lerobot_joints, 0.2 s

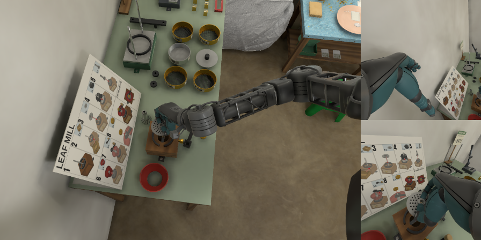R joints 7 40 -25 112 2 -77 96, 539 -305 182, 31 22 -92, 58 -81 1, 6, tips 18 31 106, 18 60 108, 6 45 65, -10 42 58. L joints 91 13 -35 63 70 -87 7, 650 40 703, 3 -33 -94, -77 60 -23, 96, tips 15 12 123, 21 -106 124, 4 -106 125, -13 -107 122. Torso joints 604. Camera 439 7 1022, 4 -38 -92, -99 -12 1
{"right_j1.pos": 7.5, "right_j2.pos": 40.0, "right_j3.pos": -24.9, "right_j4.pos": 112.2, "right_j5.pos": 2.4, "right_j6.pos": -77.4, "right_j7.pos": 96.4, "right_grip.pos": 6, "right_thumb_x.pos": 17.6, "right_thumb_y.pos": 31.5, "right_thumb_z.pos": 105.9, "right_index_x.pos": 18.4, "right_index_y.pos": 60.0, "right_index_z.pos": 107.7, "right_middle_x.pos": 6.2, "right_middle_y.pos": 44.7, "right_middle_z.pos": 65.0, "right_ring_x.pos": -9.9, "right_ring_y.pos": 41.9, "right_ring_z.pos": 57.9, "left_j1.pos": 91.0, "left_j2.pos": 12.7, "left_j3.pos": -34.5, "left_j4.pos": 63.1, "left_j5.pos": 70.2, "left_j6.pos": -87.3, "left_j7.pos": 6.7, "left_grip.pos": 100, "left_thumb_x.pos": 15.0, "left_thumb_y.pos": 12.0, "left_thumb_z.pos": 123.1, "left_index_x.pos": 21.1, "left_index_y.pos": -105.6, "left_index_z.pos": 124.2, "left_middle_x.pos": 4.0, "left_middle_y.pos": -106.2, "left_middle_z.pos": 125.3, "left_ring_x.pos": -12.6, "left_ring_y.pos": -106.9, "left_ring_z.pos": 121.5, "t1.pos": 604.3}

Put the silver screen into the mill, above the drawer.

{"right_j1.pos": 7.7, "right_j2.pos": 39.6, "right_j3.pos": -25.4, "right_j4.pos": 111.4, "right_j5.pos": 1.7, "right_j6.pos": -77.4, "right_j7.pos": 96.2, "right_grip.pos": 3, "right_thumb_x.pos": 17.1, "right_thumb_y.pos": 32.4, "right_thumb_z.pos": 105.2, "right_index_x.pos": 19.0, "right_index_y.pos": 56.4, "right_index_z.pos": 105.8, "right_middle_x.pos": 6.2, "right_middle_y.pos": 44.7, "right_middle_z.pos": 65.1, "right_ring_x.pos": -10.0, "right_ring_y.pos": 41.9, "right_ring_z.pos": 58.0, "left_j1.pos": 91.0, "left_j2.pos": 12.7, "left_j3.pos": -34.5, "left_j4.pos": 63.1, "left_j5.pos": 70.2, "left_j6.pos": -87.3, "left_j7.pos": 6.7, "left_grip.pos": 100, "left_thumb_x.pos": 15.0, "left_thumb_y.pos": 12.0, "left_thumb_z.pos": 123.1, "left_index_x.pos": 21.1, "left_index_y.pos": -105.6, "left_index_z.pos": 124.2, "left_middle_x.pos": 4.0, "left_middle_y.pos": -106.2, "left_middle_z.pos": 125.3, "left_ring_x.pos": -12.6, "left_ring_y.pos": -106.9, "left_ring_z.pos": 121.5, "t1.pos": 604.4}
